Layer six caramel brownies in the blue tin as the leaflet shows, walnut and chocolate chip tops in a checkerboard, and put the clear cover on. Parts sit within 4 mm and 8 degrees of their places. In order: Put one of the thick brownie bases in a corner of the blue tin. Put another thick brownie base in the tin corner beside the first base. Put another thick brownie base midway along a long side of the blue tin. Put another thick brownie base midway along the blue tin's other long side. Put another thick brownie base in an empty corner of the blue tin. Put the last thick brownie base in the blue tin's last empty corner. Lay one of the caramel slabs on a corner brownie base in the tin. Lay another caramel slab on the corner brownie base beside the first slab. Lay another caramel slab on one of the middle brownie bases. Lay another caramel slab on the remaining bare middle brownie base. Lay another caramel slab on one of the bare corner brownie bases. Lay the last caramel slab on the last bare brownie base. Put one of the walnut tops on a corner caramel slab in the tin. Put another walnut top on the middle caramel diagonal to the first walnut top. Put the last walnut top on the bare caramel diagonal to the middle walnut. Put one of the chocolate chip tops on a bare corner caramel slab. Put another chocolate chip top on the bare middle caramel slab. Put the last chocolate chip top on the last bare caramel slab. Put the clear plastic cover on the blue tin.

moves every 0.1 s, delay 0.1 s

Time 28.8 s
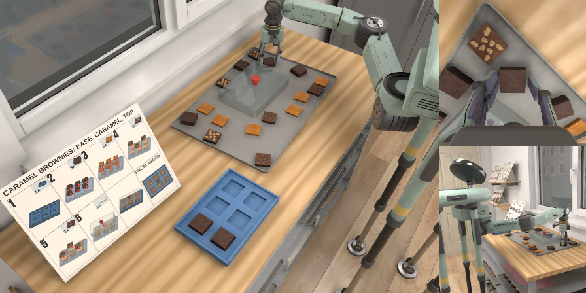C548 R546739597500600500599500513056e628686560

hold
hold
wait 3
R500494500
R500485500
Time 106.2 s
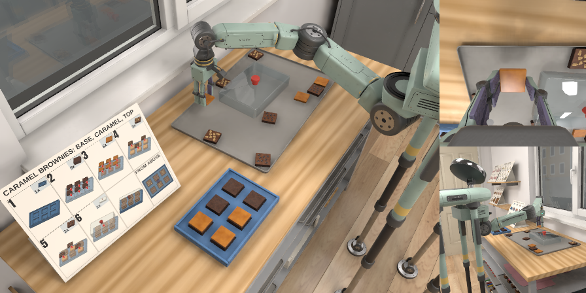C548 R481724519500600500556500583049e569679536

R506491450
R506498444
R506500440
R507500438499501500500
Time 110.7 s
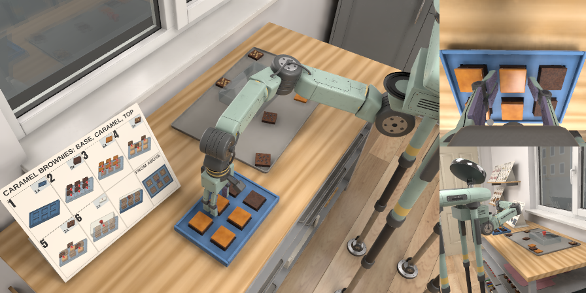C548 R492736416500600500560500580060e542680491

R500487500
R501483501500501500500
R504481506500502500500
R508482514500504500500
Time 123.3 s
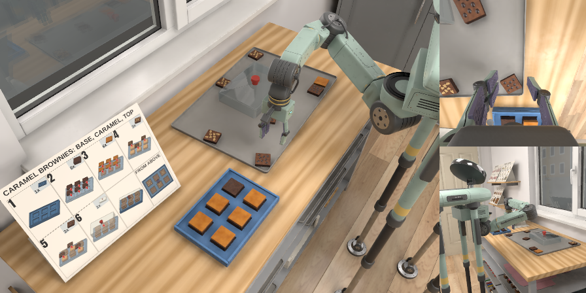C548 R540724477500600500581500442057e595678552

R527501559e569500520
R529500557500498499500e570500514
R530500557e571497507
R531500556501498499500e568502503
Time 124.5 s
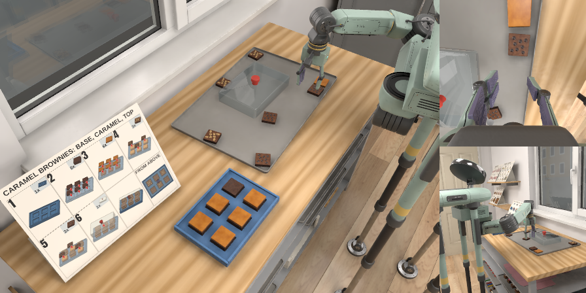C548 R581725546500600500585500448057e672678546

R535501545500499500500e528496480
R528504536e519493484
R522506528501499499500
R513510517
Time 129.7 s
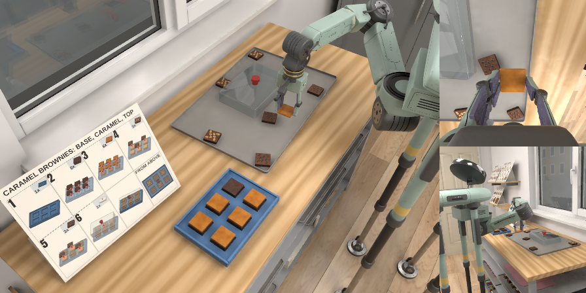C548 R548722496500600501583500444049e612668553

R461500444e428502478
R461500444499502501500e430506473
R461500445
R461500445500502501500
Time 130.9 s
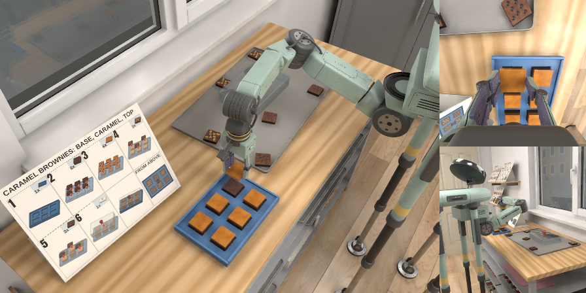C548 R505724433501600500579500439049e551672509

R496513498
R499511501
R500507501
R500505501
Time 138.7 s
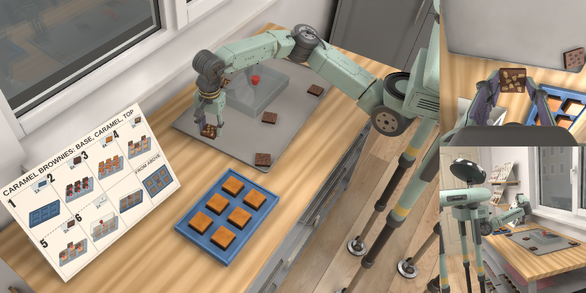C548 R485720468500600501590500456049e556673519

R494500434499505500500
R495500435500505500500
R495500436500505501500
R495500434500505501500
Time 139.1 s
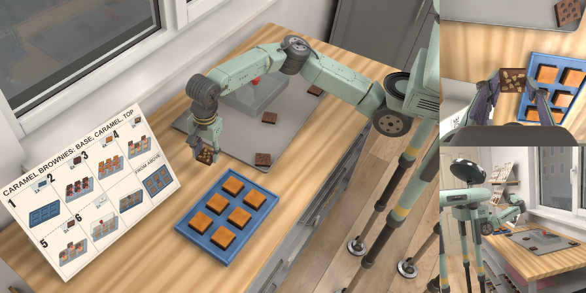C548 R483719441501600500586500449049e546673499

R495500437500506501500
R495500437499505501500
R495501442499505501500
R496504452500504501500
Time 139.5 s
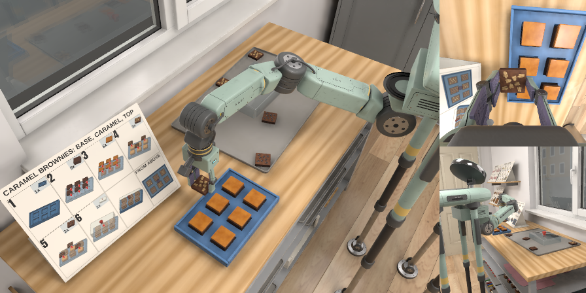C548 R481719414500600500582500443049e541673476

R497507464500503501500
R498510480
R499512491499501500500
R499512497
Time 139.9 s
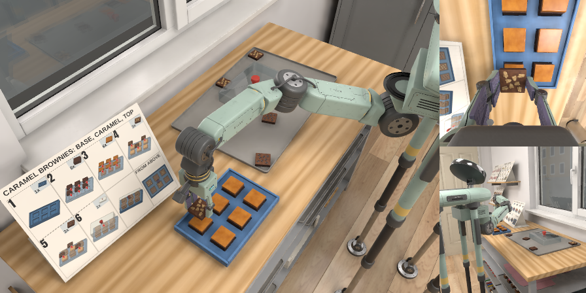C548 R479722401500600500580501440049e540676466

R499512498
R500508500
R500504501
R500501501
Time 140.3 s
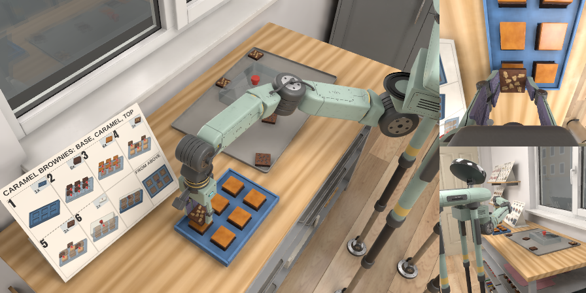C548 R479727400500600500580500440049e540678466

hold
hold
hold
R500504500
R499509500
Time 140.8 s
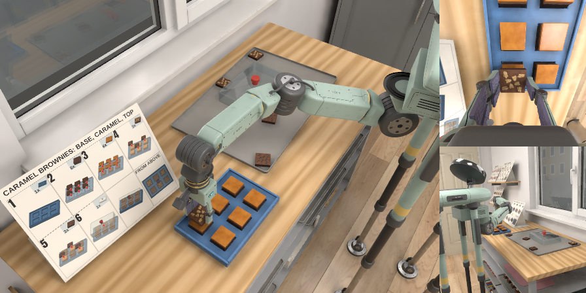C548 R479727400500600500580500440049e540678467

R499512500
R500511500
R500509500
R500507500
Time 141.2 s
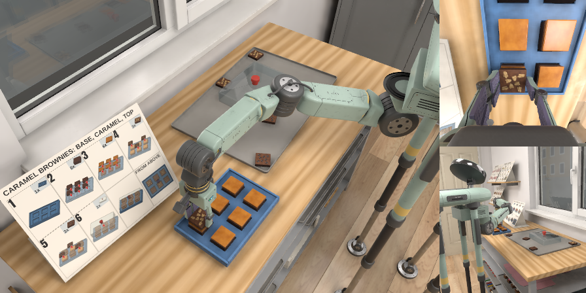C548 R479732400500600500580500440049e539680467

R500504500
R500502500
hold
hold
R500501500501500500515
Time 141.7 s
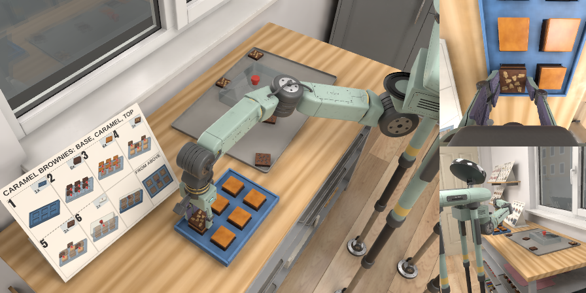C548 R479733400500600500580500440049e539681468

R500501500501500500510
hold
hold
R500500500
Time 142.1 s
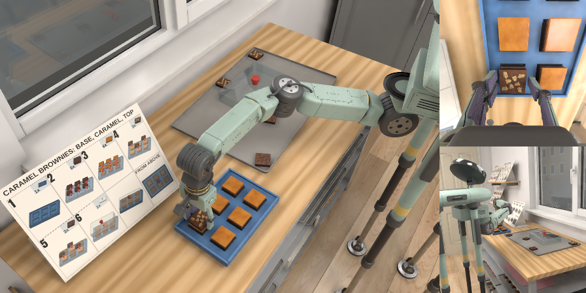C548 R479733400500600501580500440060e539681467

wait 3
R500496500
R500491500
R500484500
R500480502499499500500
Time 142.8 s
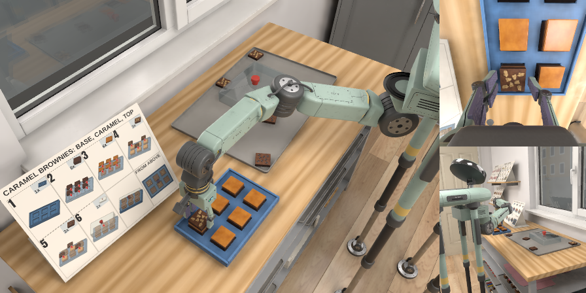C548 R479729400500600500580500440060e540679467

R501478509500497500500
R502479518500495500500
R504483531500492500500
R505489544500488500500
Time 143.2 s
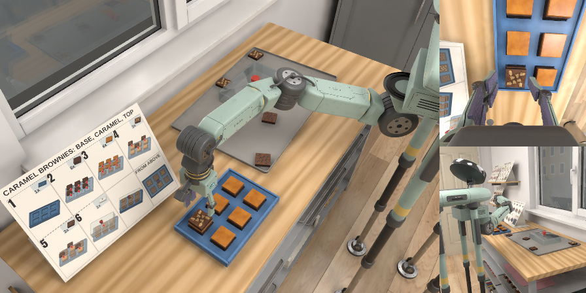C548 R480721410499600500585501447060e541675473

R506494557500484500500
R507498563500482499500
R507500567500481499500
R508500568500480499500
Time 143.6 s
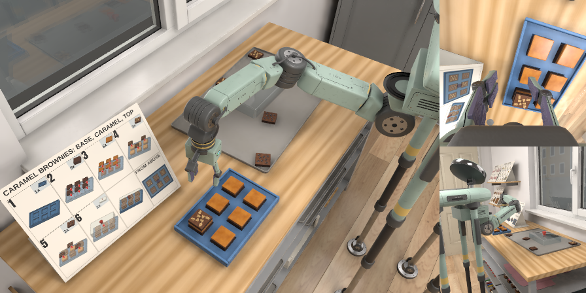C548 R483720433499600500595501468060e545673497

R508500568500480499500
R508500568501481499500
R507500567501481499500
R507500568500481499500
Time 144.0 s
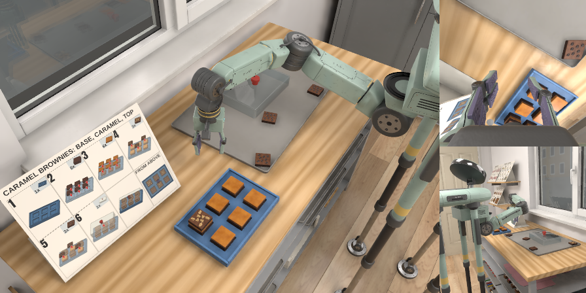C548 R487719464499600500600501499060e555674518

R507501568500481499500
R508501568501481500500
R508500567501481500500
R508500566500481500500
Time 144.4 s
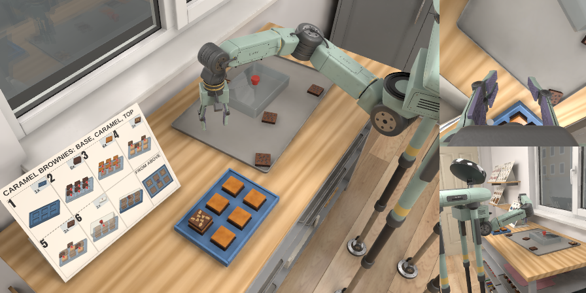C548 R490720493499600500596501527060e567677534

R507500567500481499500
R507500566501481499500e526496519
R507500565501481500500e526495517
R508500566501481500500
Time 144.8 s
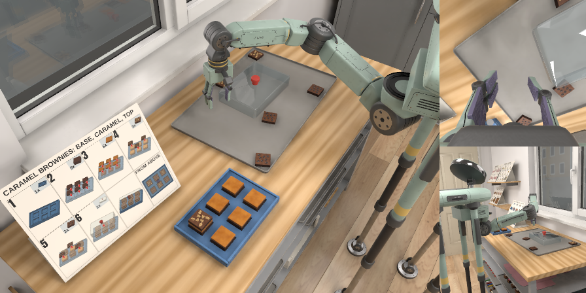C548 R493720518500600500587500550060e578677543

R508500567501481500500
R507500567501481500500
R507500564501481500500
R507501560500482500500
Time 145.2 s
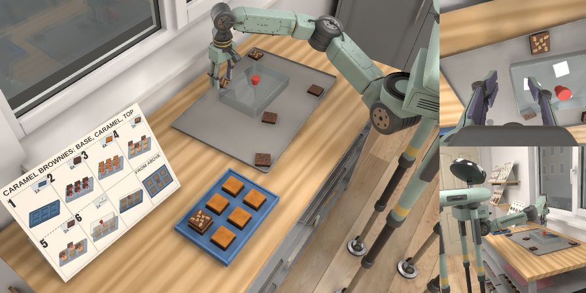C548 R497720546500600500570500571060e585679547

R506505549501486500500
R504511538501489500500
R502517522501493500500
R501520511
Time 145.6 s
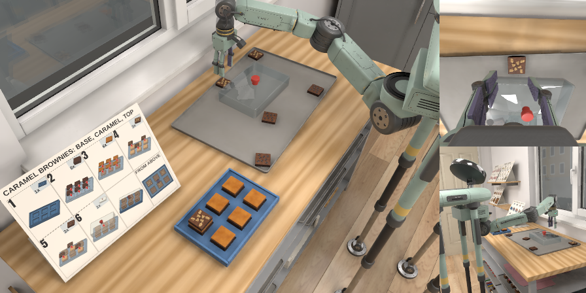C548 R499724562500600499557501582060e586682549

R500520503
R500518501
R500514500
R500508499
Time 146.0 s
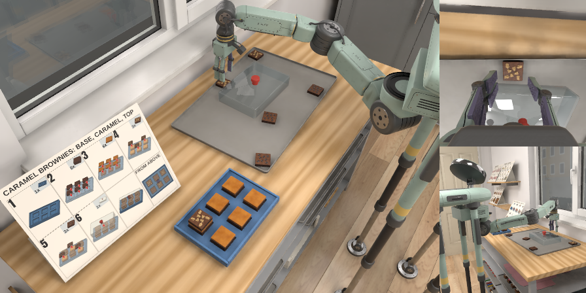C548 R499731563500600500557500582060e587685550

R499503499
hold
hold
hold
R501506499
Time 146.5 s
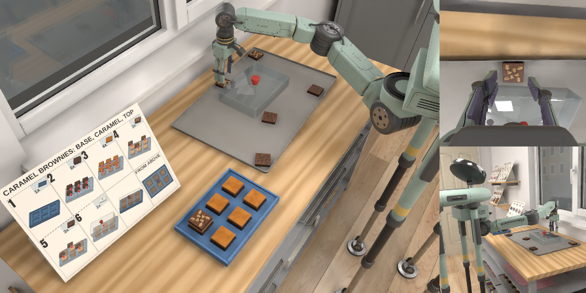C548 R499732563500600500557500582060e587686550

R502513499
R502517500
R501517500
R500514500
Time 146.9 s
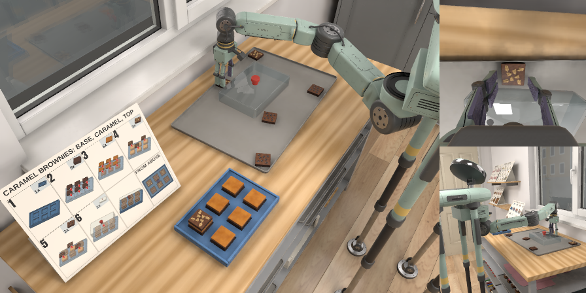C548 R499738563500600500557500582060e588689551

R500511500
R500506500
R500504500
hold
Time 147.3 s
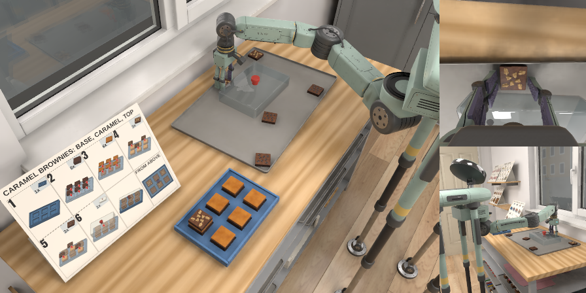C548 R499741563500600500557500582060e589690552

hold
R500500500500500500486
hold
hold
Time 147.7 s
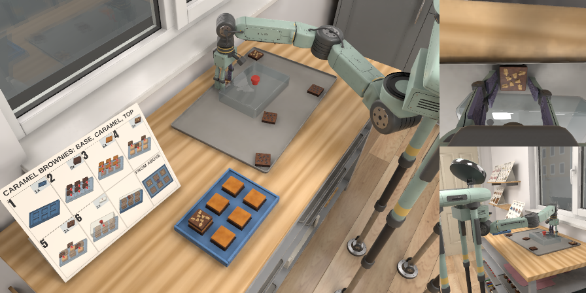C548 R499742563500600500557500582056e589691552

hold
hold
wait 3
R500493500
R500484500
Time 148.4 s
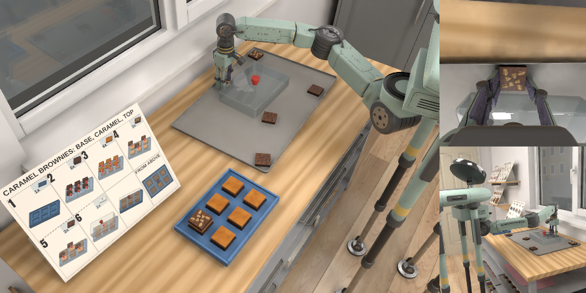C548 R499741563500600500557500582049e589690552

R500473500
R500467498
R500463492
R501464483
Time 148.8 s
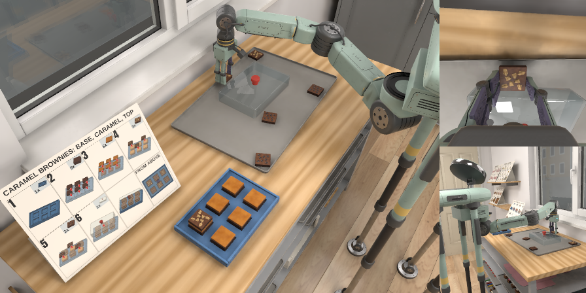C548 R499730562500600500557500582049e588684550

R502471470
R503480456
R504489445
R504497439499501499500
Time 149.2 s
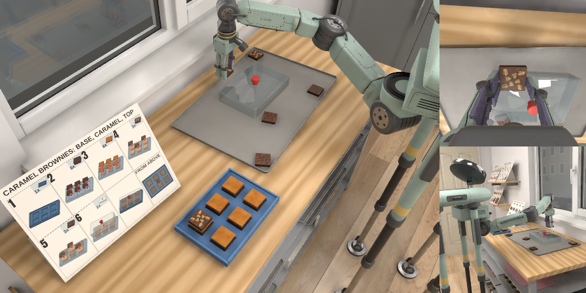C548 R500719548500600501557500582049e589678549

R504500434
R504501433
R504500433
R504500433499501500500
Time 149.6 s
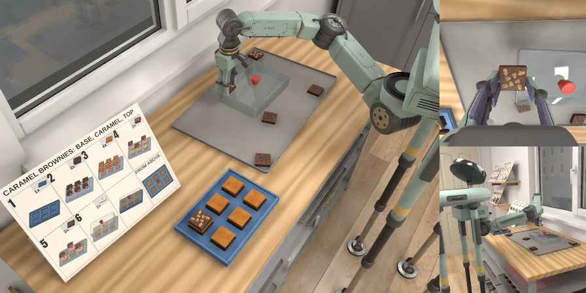C548 R502719517500600501558499582049e585677547

R504500433
R504500433
R504500434
R504500434
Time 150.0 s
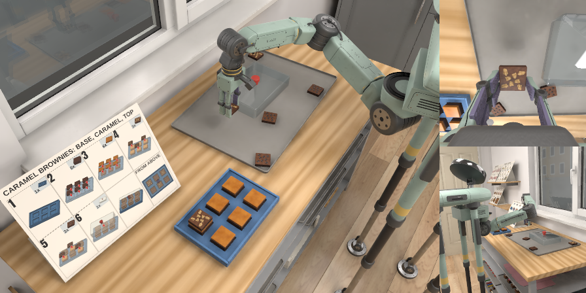C548 R503718493500600501558500581049e576675540

R504500433
R505500433499501500500
R505500434
R504500435
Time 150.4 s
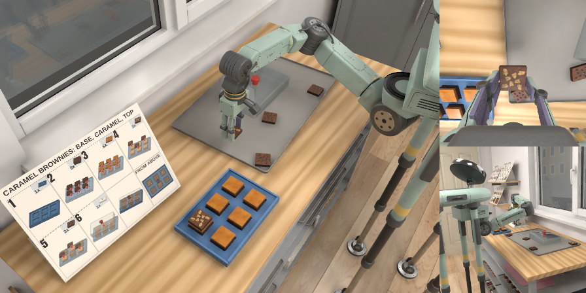C548 R505719465500600500559500581049e564672528

R504500435
R504500435
R504500435
R504500435500501500500
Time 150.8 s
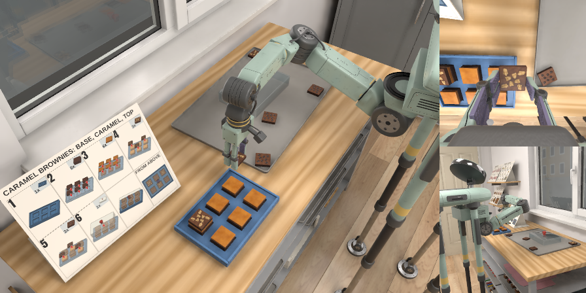C548 R507719437501600500559499581049e552670511

R504500436
R504500440
R503503453499500501500
R502507465
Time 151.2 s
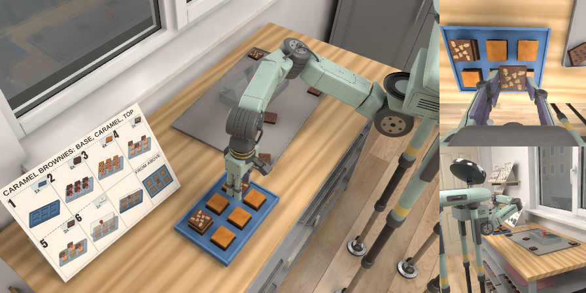C548 R508719411501600501560499580049e545669491

R501512479
R501514489
R500514497
R500512500
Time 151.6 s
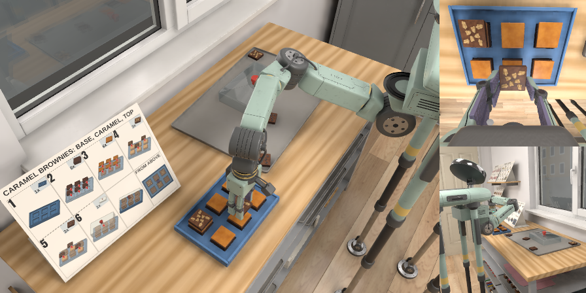C548 R509724403500600500560500580049e543671486

R499509501
R500505500
R500502500
hold
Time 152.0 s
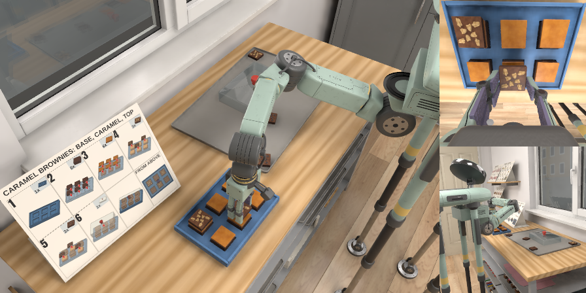C548 R508727403500600500560500580049e543673487

R500500500
hold
R500501500
R500504500
R501508500500501501500
R501511500
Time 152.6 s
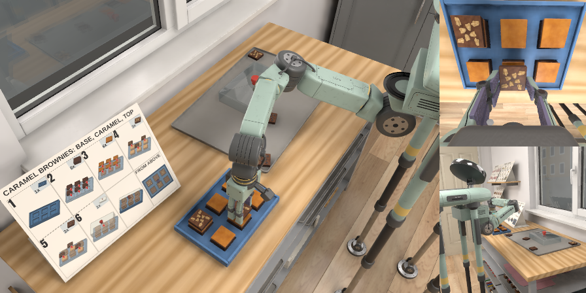C548 R508728403500600500560500580049e543673487

R500512500
R499510500
R500508500
hold
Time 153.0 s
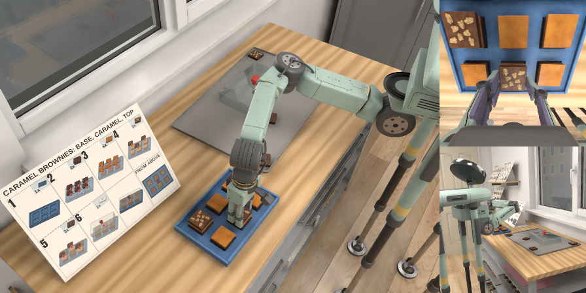C548 R508733403499600500561500579049e542675487

R500502500
hold
hold
R500501500500500500514
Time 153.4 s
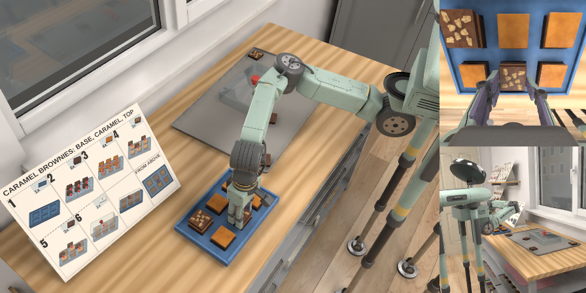C548 R509733403500600500561500579049e542675487

R500501500500500500510
hold
hold
R500500500
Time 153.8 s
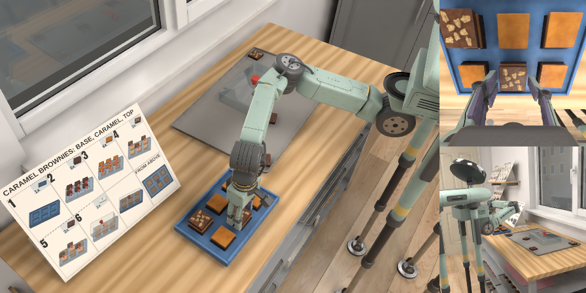C548 R509734403500600500561500579060e542676487

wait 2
R500496500
R500491500
R500484500
R500480502
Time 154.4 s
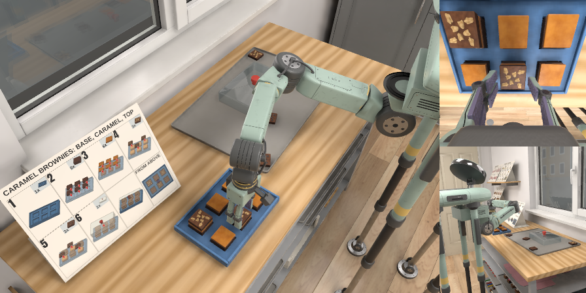C548 R509730403500600500561500579060e542674487

R501477508
R502478516
R504483530
R505488543
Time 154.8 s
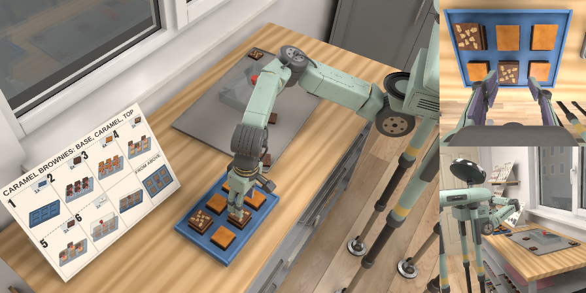C548 R510721410499600500561500580060e545670493

R506494554500501499500
R507498560
R508500562
R508500564
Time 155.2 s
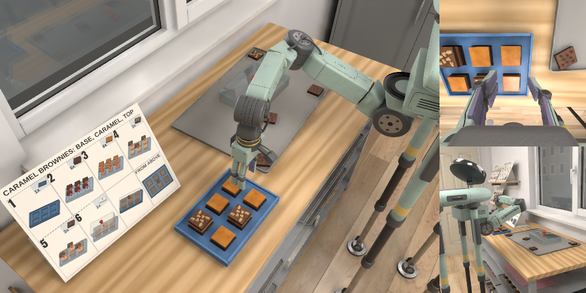C548 R513720434500600499561501579060e554670514

R508500564
R507501563
R507501564501501499500
R508501565
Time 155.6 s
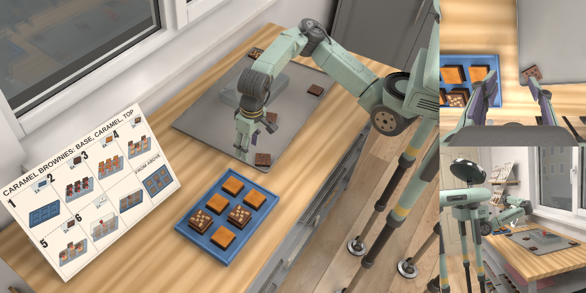C548 R516720461500600500562501579060e569672533

R508500564
R508500565
R508500563500501500500
R508500563
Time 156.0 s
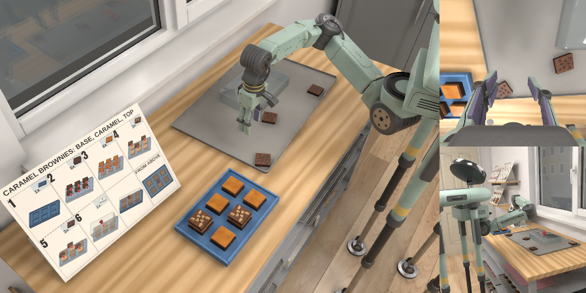C548 R520720487500600499562501578060e586677547

R508500564e541500519
R507500564e543489514
R508500563e538492511
R508500563501501500500
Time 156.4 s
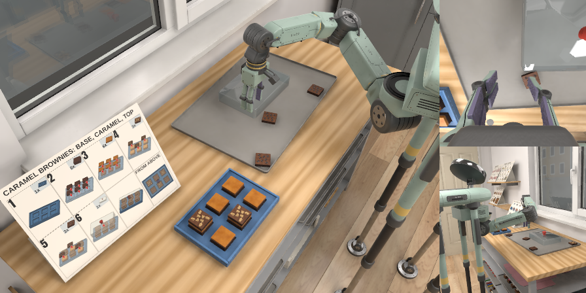C548 R524720518500600499563501578060e603676554

R508501563
R507500563
R507500562e520499503
R508500564501501499500e520490500
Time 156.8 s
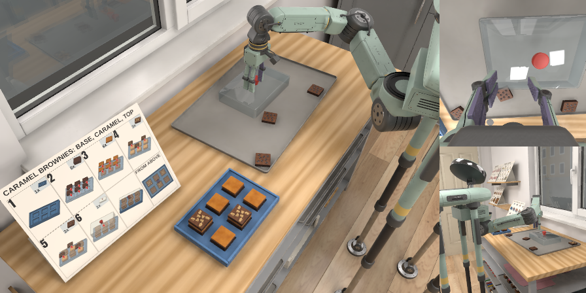C548 R527720541500600499563501578060e614678557

R508500564e515492500
R508499564501501500500e509499501
R507500562e504503501
R508501564
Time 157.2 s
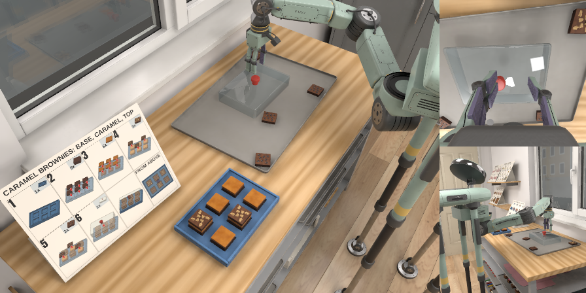C548 R530720568500600499564500577060e618677557

R507500562
R507500564501501500500
R506501561
R506502556
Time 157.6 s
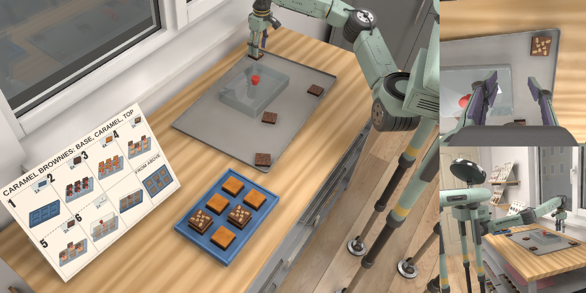C548 R534720595500600499565501576060e613678557

R505505545
R503510534
R501516521
R499520510
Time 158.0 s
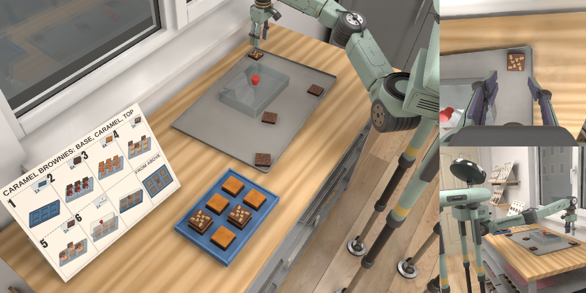C548 R536724610500600499565501576060e606681556

R498521503
R499519500
R499513499
R500507500
